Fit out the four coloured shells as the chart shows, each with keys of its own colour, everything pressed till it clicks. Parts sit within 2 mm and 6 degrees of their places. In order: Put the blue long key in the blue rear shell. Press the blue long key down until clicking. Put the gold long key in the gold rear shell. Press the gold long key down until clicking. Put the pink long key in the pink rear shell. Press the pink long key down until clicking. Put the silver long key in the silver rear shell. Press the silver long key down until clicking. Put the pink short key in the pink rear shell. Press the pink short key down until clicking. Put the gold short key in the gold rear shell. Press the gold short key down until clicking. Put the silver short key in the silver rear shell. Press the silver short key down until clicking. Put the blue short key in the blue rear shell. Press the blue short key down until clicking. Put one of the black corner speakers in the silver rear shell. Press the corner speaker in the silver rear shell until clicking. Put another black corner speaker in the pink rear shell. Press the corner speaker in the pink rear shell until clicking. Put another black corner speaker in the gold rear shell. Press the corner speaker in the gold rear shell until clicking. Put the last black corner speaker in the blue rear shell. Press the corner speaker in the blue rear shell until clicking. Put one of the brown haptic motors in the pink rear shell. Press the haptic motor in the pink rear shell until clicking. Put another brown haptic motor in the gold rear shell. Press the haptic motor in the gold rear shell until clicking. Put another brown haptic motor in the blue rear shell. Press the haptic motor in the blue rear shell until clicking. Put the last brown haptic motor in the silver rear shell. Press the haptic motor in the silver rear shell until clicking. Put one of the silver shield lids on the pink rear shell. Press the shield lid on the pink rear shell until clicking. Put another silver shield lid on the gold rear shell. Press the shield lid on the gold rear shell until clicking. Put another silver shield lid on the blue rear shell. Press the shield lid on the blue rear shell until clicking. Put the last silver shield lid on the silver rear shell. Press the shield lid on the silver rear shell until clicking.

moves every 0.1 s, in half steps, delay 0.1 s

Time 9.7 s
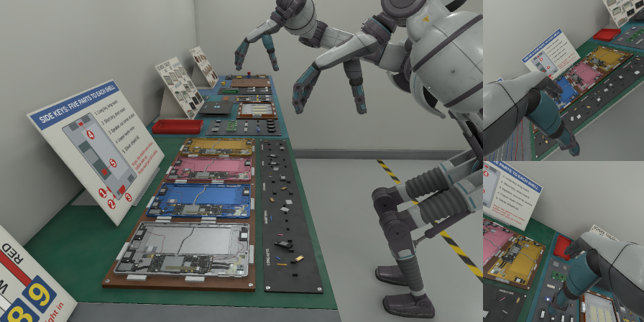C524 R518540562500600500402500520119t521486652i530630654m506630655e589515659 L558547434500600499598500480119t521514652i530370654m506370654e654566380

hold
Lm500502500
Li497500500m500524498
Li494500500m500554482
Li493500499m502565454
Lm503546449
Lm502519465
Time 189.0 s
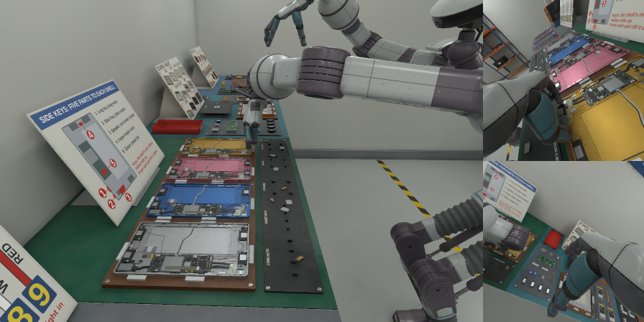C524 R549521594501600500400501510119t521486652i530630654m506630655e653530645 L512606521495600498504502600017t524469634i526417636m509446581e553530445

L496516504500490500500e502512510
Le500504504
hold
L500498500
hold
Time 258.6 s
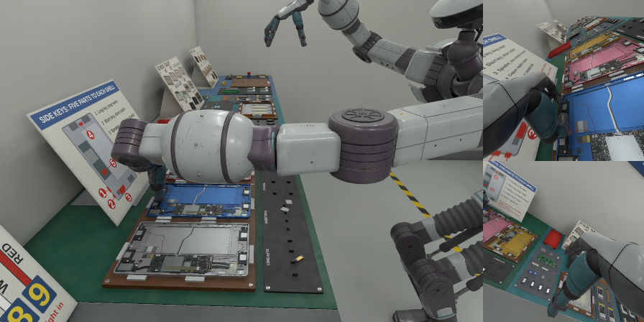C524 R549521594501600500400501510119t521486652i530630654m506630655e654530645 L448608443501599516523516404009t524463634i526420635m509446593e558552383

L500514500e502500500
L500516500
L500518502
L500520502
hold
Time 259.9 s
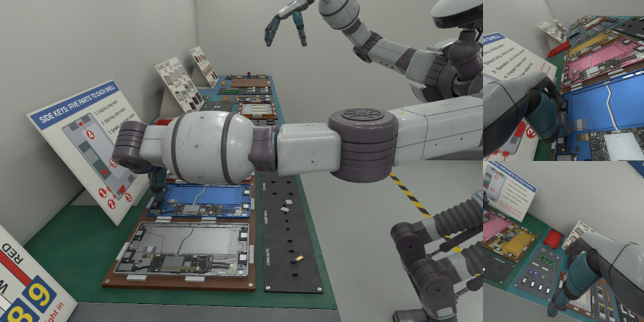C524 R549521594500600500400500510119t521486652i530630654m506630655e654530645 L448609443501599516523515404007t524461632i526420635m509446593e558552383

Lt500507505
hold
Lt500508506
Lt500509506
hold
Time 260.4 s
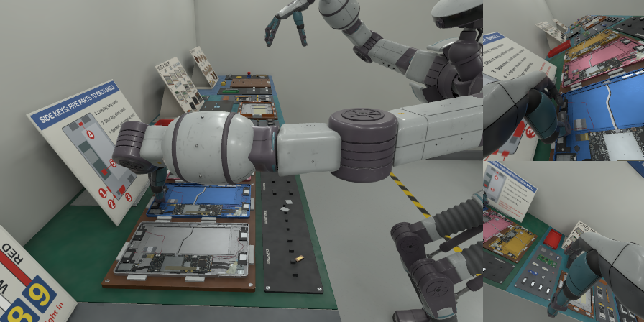C524 R550521594500600500400500510119t521486652i530630654m506630655e654530645 L449609443501599516523515404007t524461631i526420635m509446593e558552384

L498520500t500510507
L498502500
L496490492500500500500
L491488474492500498500
L487490462486500498500t499504501
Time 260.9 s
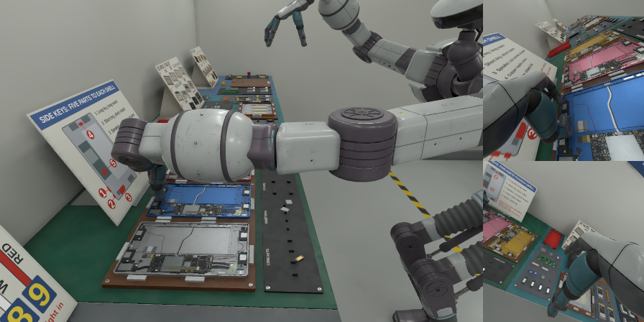C524 R549521594501600500400501510119t521486652i530630654m506630655e654530645 L448608443501599515523514404013t525467637i526420635m509446593e558551384

L485494464482500498500t499499499
L489500472482500498500t500494496
L494502488t500493496
hold
hold
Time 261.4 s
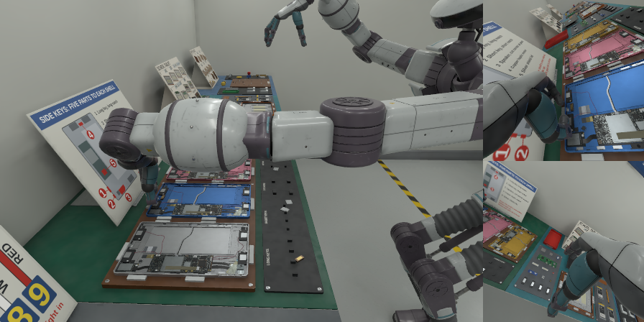C524 R549521594501600500400501510119t521486652i530630654m506630655e653530645 L445607434503600503523502403011t524465635i526420635m509446593e555548391

L500500500
hold
hold
hold
hold
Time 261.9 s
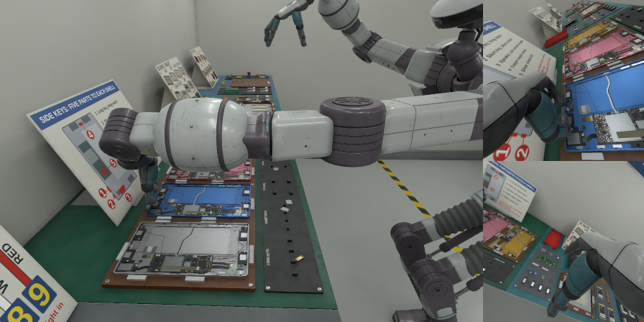C524 R549521594501600500400501510119t521486652i530630654m506630655e653530645 L445607434503600503523502403009t524463634i526420635m509446593e555548391

hold
hold
hold
hold
hold
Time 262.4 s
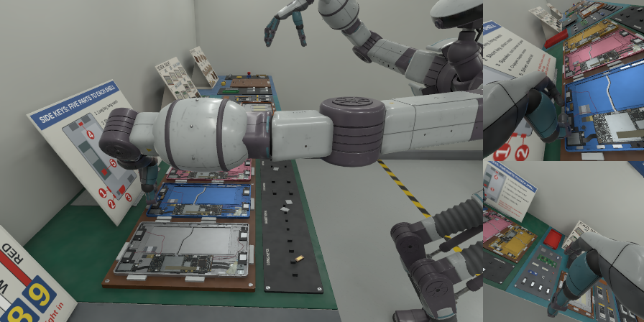C524 R549521594501600500400501510119t521486652i530630654m506630655e653530645 L445607434503600503523502403009t524463634i526420635m509446593e555548391

hold
L510500508502508500500
L520500518504516500500
L529500527506520502500e504500480
L535500529506520500500e507500476
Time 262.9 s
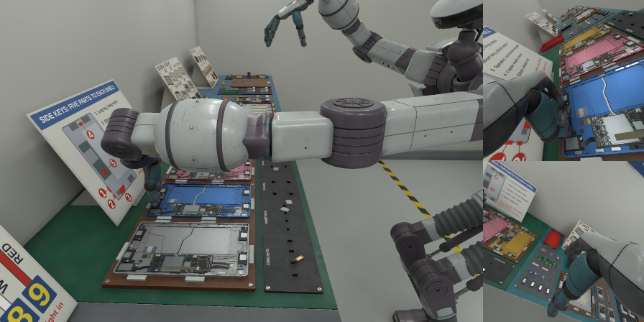C524 R549521594501600500400501510119t521486652i530630654m506630655e653530645 L448607437503600504516504401009t524463634i526420635m509446593e555548390

L531504523506516500500e502504480
L522510519506512498500
L510512510
L502510504
L498506500
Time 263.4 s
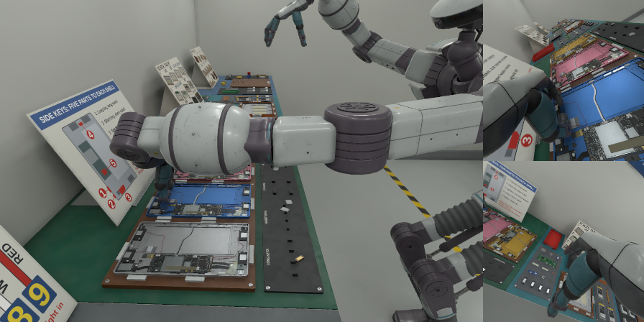C524 R549521594501600500400501510119t521486652i530630654m506630655e653530645 L454609442504600508505507400009t524463634i526420635m509446593e557549386

L498502500500502500500
L496500500
L492500500
L492502500
L494502500
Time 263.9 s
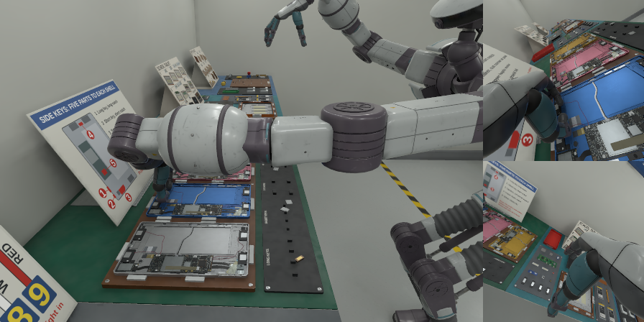C524 R549521594501600500400501510119t521486652i530630654m506630655e653530645 L452609442504600508504508400009t524463634i526420635m509446593e556550389

L496500500
hold
hold
L502498500500498500500
L500494500504488500500
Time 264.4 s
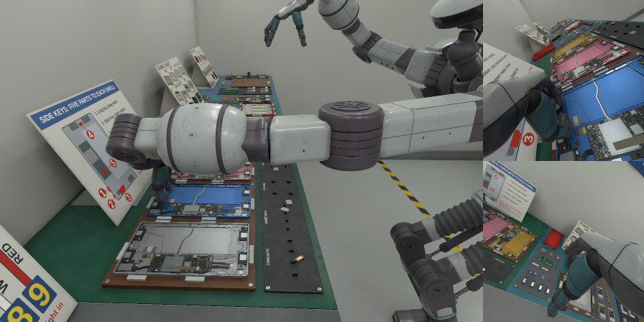C524 R549521594501600500400501510119t521486652i530630654m506630655e653530645 L452609442504600508505507400009t524463634i526420635m509446593e555550392

L496492498510478500500
L492494496514472500500
L488496498512472500500
L486498504508482502500
L486500508
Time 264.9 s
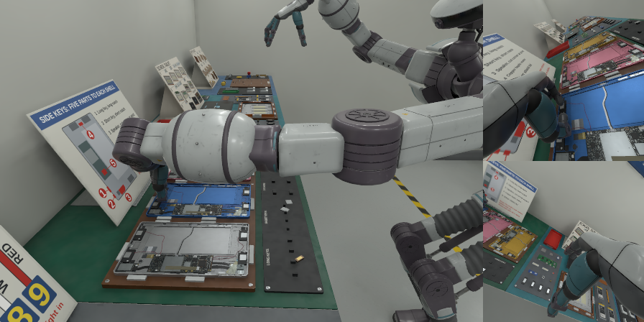C524 R549521593500600500400500510119t521486652i530630654m506630655e653530645 L450607442502599516524515404009t524463634i526420635m509446593e559551381

hold
L496504502
L498508498
L500510500
L500512500e500498500
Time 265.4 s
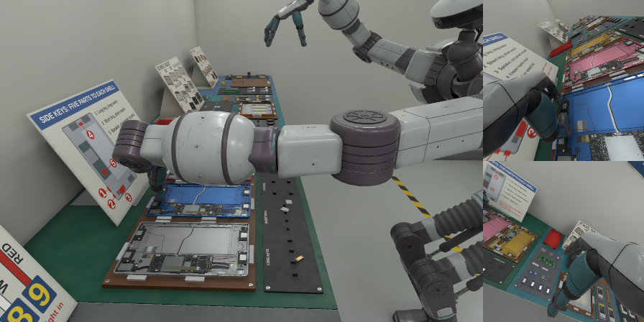C524 R549521594500600500400501510119t521486652i530630654m506630655e653530645 L448608443501599517525516404009t524463633i526420635m509446593e559552382

L500516500
L500518500t500501500
L500520500
L498520502
Lt501503503
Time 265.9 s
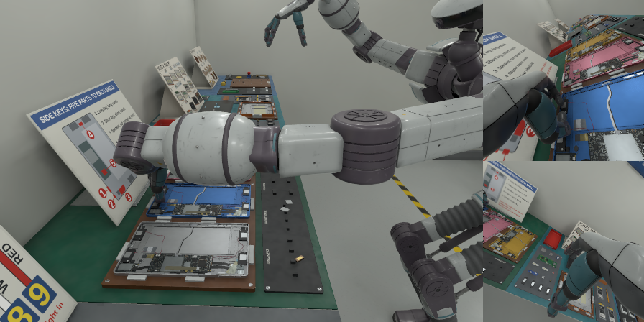C524 R549521594500600500400500510119t521486652i530630654m506630655e653530645 L448609443501599516525516404007t524461631i526420635m509446593e559552382

hold
Lt500503504
L500514500t500503504
L500502500t500504504
L502488498t500502503i500502500
L514474488502498498500t500497501i500505500
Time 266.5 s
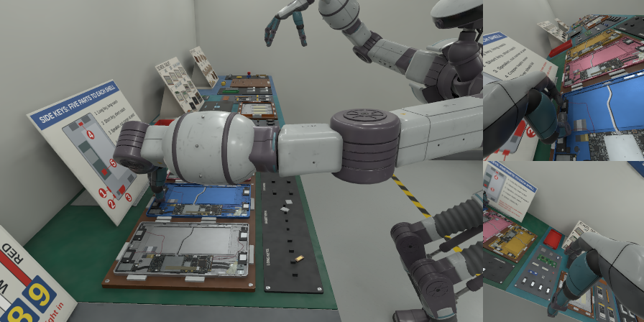C524 R549521594500600500400500510119t521486652i530630654m506630655e653530645 L448609443501599516525516404008t524462633i526420635m509446593e558552382

L533462473502494498500t500498499i500501500m500500499
L555466453500490498500t500495498i500502499m500500497e548474395
L573478438500486496500t500500499i500501500m500499500e567474376
L584490430500484494500t500502500i500500501m500500501e575480376
L586496428500486494500t500500499i500502500m499500500e579488386
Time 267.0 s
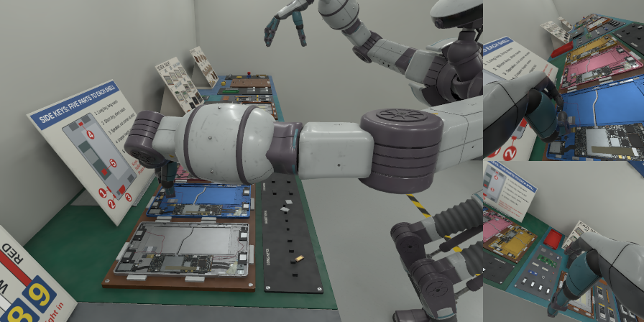C524 R549521594500600500400500510119t521486652i530630654m506630655e654530645 L459602434501599516532514406004t524460633i526424635m509446591e568546362

L586496428500488494500t500497499i500503499m500501496e580490398
L586498428500490494500t500497501i500501500m500500501e584492406
L586498430502490494500t500499501i500501500m500500501e586492414
L588502428502490494500i500499501m500499503e588494420
L586498428500488494500
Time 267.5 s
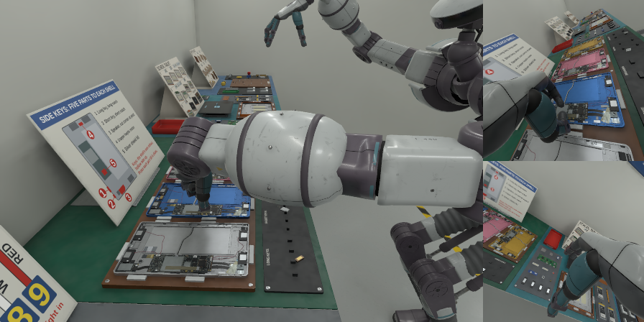C524 R549521594501600500400501510119t521486652i530630654m506630655e653530645 L481601416503599515543512410002t524459633i527426635m509446592e589543335

L586502428500490494500m500500501
L584502430500490494500
L584504430500490494500
L586504428500488494500e597496448
L586504428500488494500e597496454
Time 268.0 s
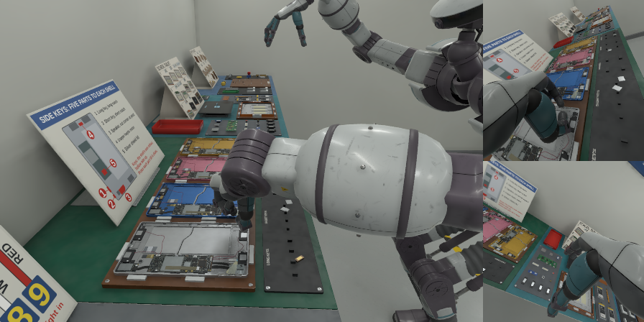C524 R549521594501600500400501510119t521486652i530630654m506630655e654530645 L503601397505599515552511415003t524459633i527425636m509446593e614543318

L586506430500486494500e601500458
L584510432500486494500
L576516436500484494500
L563522445502484492500
L541530465502490494500
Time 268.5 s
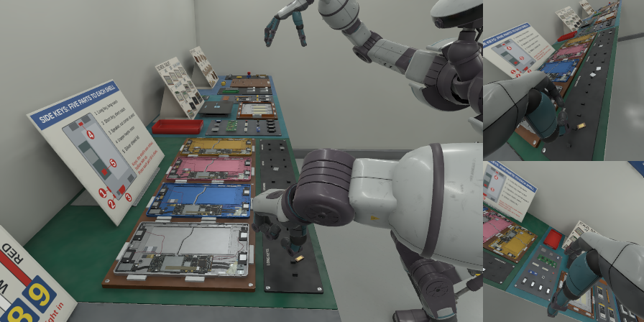C524 R549521594500600500400501510119t521486652i530630654m506630655e654530645 L525604379507598516563508423003t524459633i527425636m509446593e641544307

L520530482500496496500
L506520494
L502508498
hold
hold
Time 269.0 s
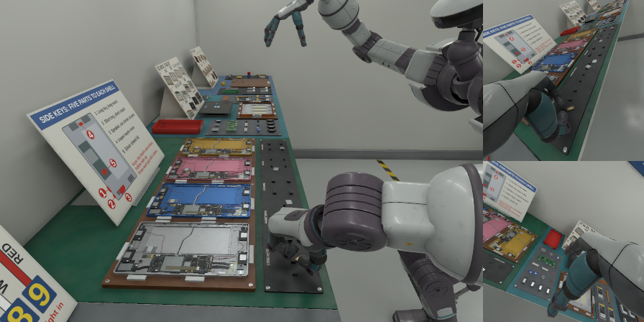C524 R549521594501600500400501510119t521486652i530630654m506630655e654530645 L531609374509598517567507426003t524459633i527425636m509446593e648544306

L502502508
L504504514
L506506516
L506506512
L504510506
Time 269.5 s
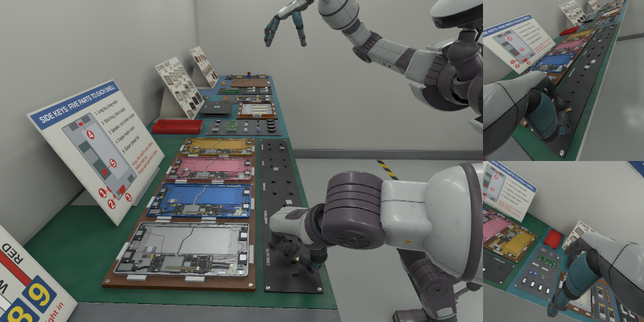C524 R549521594501600500400501510119t521486652i530630654m506630655e654530645 L532610376509598517567507426003t524459633i527425636m509446593e648545306

L500512502
L500512500
L500510500
hold
Lt500500501
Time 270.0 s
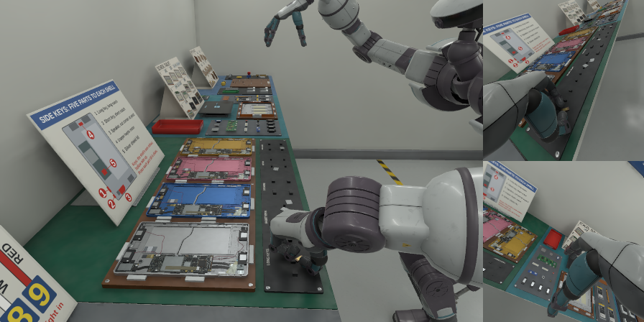C524 R549521594501600500400501510119t521486652i530630654m506630655e654530645 L532612377509598517567507426002t524458633i527425636m509446593e647545306

Lt500499501i500502500
Lt500496501i501505500
Li501506500
Lt500496501i501506500
Li500506500
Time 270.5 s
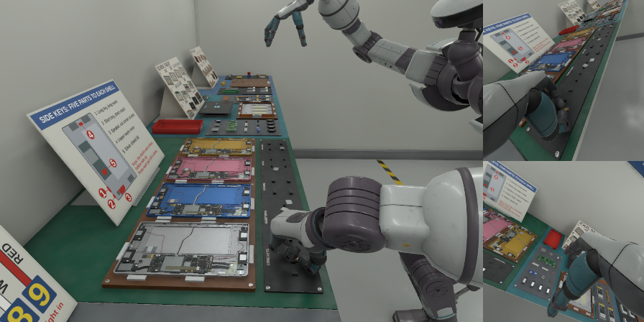C524 R549521594500600500400501510119t521486652i530630654m506630655e654530645 L532612377509598517567507426000t524455633i528430636m509446593e647545306

Lt500501500i500501499
Lt500499498i500503497m500500498
Li501503497m500501496
Lt501497499i501504498
Lm500500496
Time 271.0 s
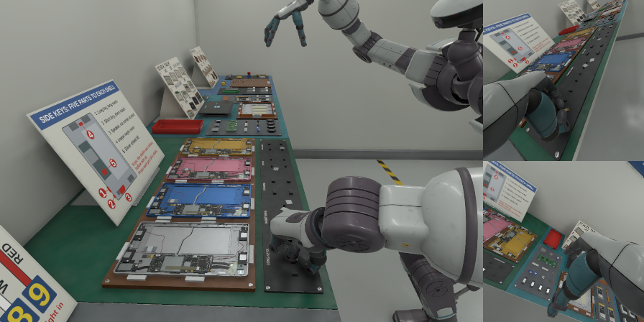C524 R549521594501600500400501510119t521486652i530630654m506630655e654530645 L532612377509598517567507426000t524455632i527431636m509446590e647545306

Lm500500496
Lm500500496
Lt500497499m500500496
L500502500
L500492500m500499497
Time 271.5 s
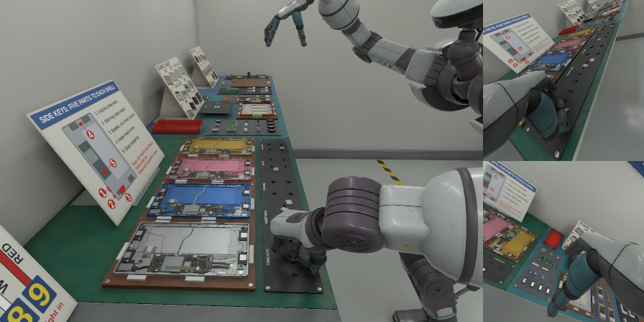C524 R549521594500600500400501510119t521486652i530630654m506630655e654530645 L532612377509598517567507426000t524455632i528431636m509446584e647545306

L498480500
L482464502500496500500m500499498
L462456503500490500500t500498500i500503499m500500501
L432464506500478500500m500500502
L408478510500468500500m500500503
